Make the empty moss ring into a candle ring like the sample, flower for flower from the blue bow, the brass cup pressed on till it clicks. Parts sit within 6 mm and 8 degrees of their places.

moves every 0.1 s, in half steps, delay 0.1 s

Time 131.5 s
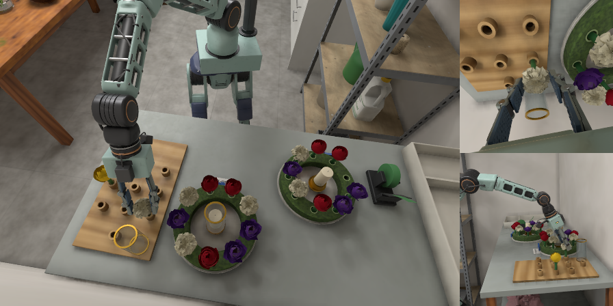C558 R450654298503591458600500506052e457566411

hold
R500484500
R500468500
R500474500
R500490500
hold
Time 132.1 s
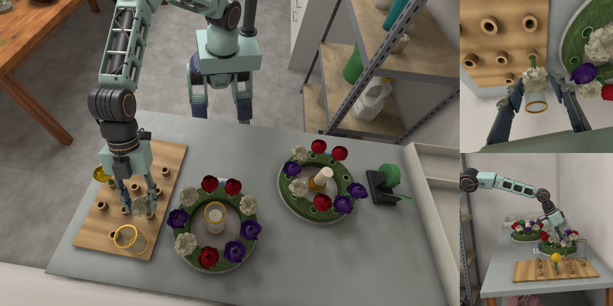C558 R450649298503591458600500506052e457564412

hold
R500476500
R502450501e499488510
R507432501
R513432503
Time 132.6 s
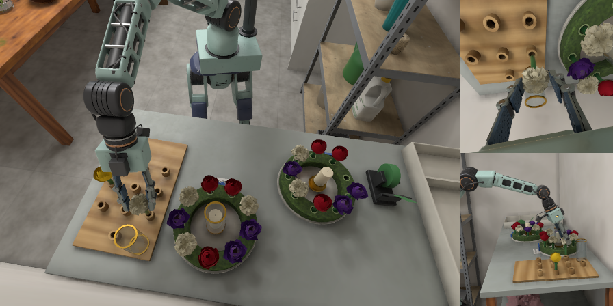C558 R450644298503591458600500506052e457563413

R521434503500498500500
R527440508
R535448509500498500500
R543454508
R555458510501498498500
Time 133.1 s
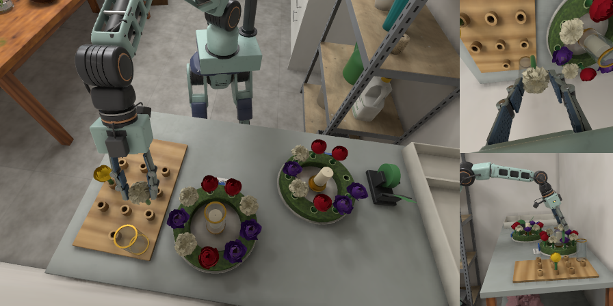C558 R456627299503591458600500507052e462556416

R563464515501498498500
R568474516500496500500
R572482518
R582490518500498500500
R591494521500496500500
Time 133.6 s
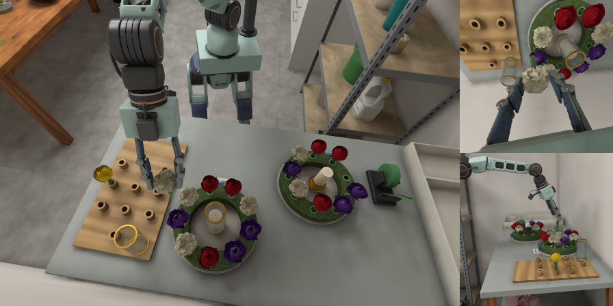C558 R473618303504591458600500510052e469549420

R598498521e531478513
R604500524501496498500
R610500526501496498500
R607500527500496500500
R607498527500494500500
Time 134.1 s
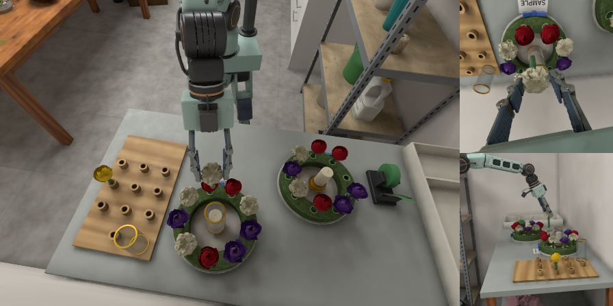C558 R500618309506591458599500513052e479542424

R607498524
R609500523501496498500
R607500524501494498500
R608500525500494500500
R608500525500496500500e538504493
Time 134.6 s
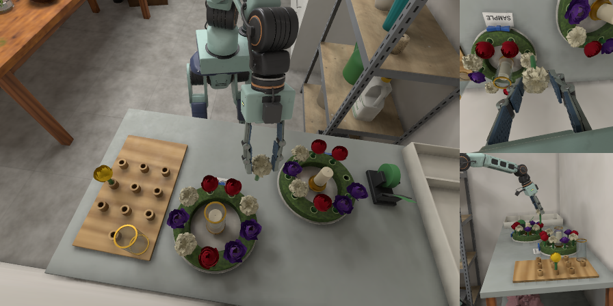C558 R530617316508591459599500517052e491540425

R608500525500496500500
R608500525500496500500
R607500527500496500500
R608500525500496500500
R608500525500494497500
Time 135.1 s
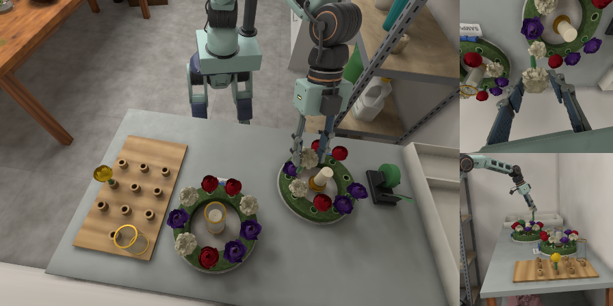C558 R559617323508591459598500521052e503542423

R602500523
R592504522500496500500
R584510520e544524486
R578516517e542526486
R569520515498498499500
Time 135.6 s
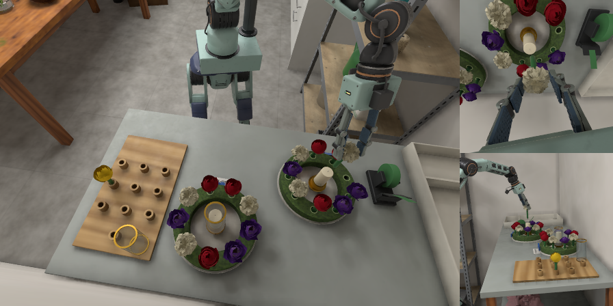C558 R586618329510591459597500524052e517547419

R562526514498496499500
R555534513
R546544511
R540552509500498500500
R529558506
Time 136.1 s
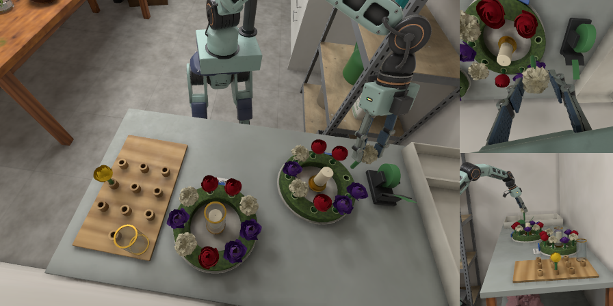C558 R601625333511591459597500526052e527553417

R520562504
R513552503498498499500
R504538501
R502520501
hold
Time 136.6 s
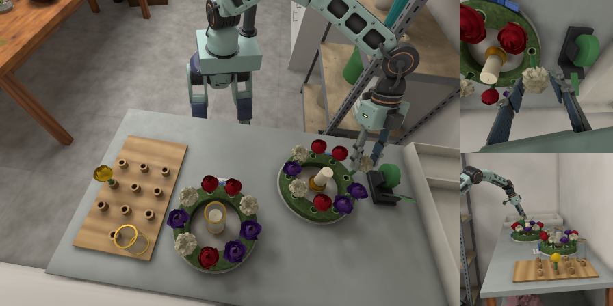C558 R607641334511590459596500527052e531558415

hold
hold
R499514502
R499528502
R500538500502500501500
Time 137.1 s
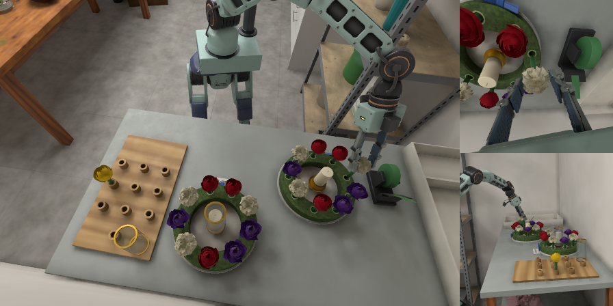C558 R607644334512591459596500527052e532558415

R500540500
R502536501
R499524502e498508490
R499514502
hold
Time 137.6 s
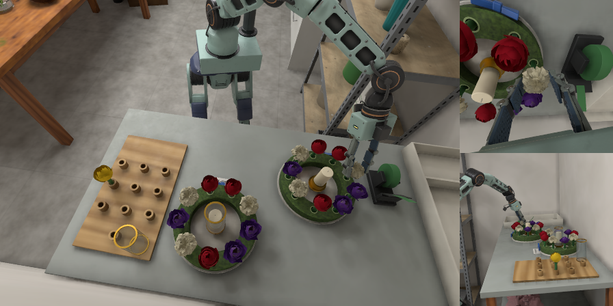C558 R607652334511591460596500527052e533561413

hold
R500500500500500500508
hold
hold
hold
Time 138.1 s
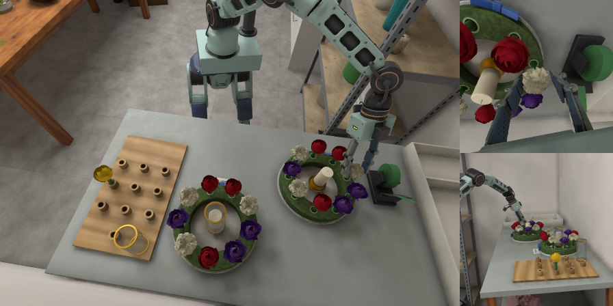C558 R607653334511591460596500527060e532561412

hold
hold
R500478500
R497456497
R488450495
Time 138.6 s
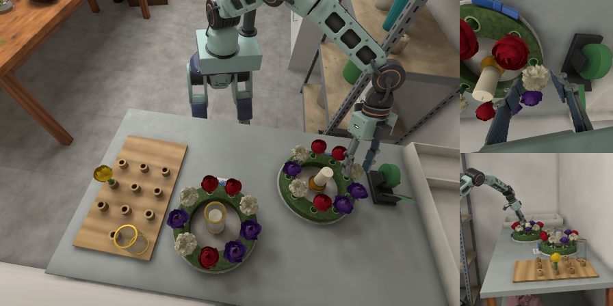C558 R607649334511591459596500527060e532561413

R475456492
R459460486
R442464481500502500500
R423470473498506499500
R407476467498506499509
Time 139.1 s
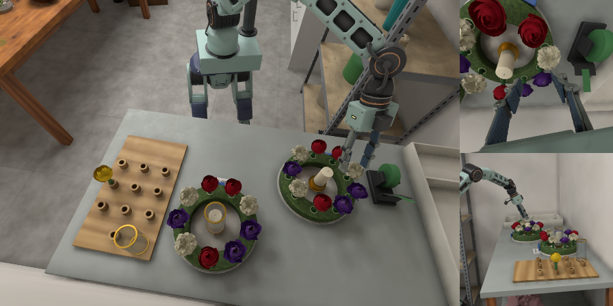C558 R599639331511591459596500527060e526555415

R400484466498506499500
R394490464497508500500
R397492463497508500500e445484502
R397494463497508500500
R394494464497508500500
